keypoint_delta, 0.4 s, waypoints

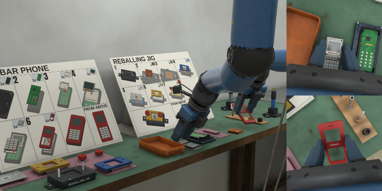R 376 340 1529, -16 87 47, 95 0 32, 47. L 119 378 1301, -37 85 39, 72 0 69, 38. Base. Camera 406, 0 18 98, 100 0 0

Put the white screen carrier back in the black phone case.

R500499500510501504489501497 L520478546492500494508500509 B500500500
